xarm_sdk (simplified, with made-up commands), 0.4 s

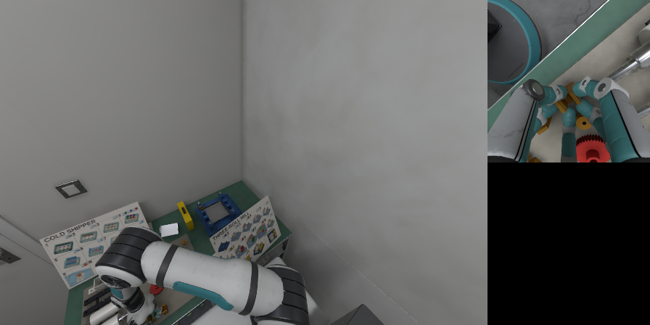R 381 398 44, -12 1 -99, 99 -7 -12, 20, tips 0 -17 146, 21 -7 147, 11 15 147, -10 15 147, -21 -7 147. Base. Camera 15 142 1033, 67 -44 -60, -55 -83 0
arm.set_servo_cartesian([381.2, 397.5, 44.2, -173.0, -0.2, 86.1])
arm.set_gripper_position(105)
arm.move_thumb(0.0, -17.3, 146.2)
arm.move_index(20.9, -6.9, 147.1)
arm.move_middle(10.6, 14.9, 146.6)
arm.move_ring(-10.1, 14.6, 146.6)
arm.move_little(-21.3, -7.1, 147.1)
base.move(0.0, 0.0, 0.0)

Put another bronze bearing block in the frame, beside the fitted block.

arm.set_servo_cartesian([381.2, 397.6, 44.3, -173.0, -0.2, 86.1])
arm.set_gripper_position(3)
arm.move_thumb(0.0, -12.4, 143.5)
arm.move_index(9.0, -3.0, 142.2)
arm.move_middle(5.6, 7.9, 141.9)
arm.move_ring(-4.3, 5.8, 142.0)
arm.move_little(-8.7, -3.1, 142.1)
base.move(0.0, 0.1, 0.0)
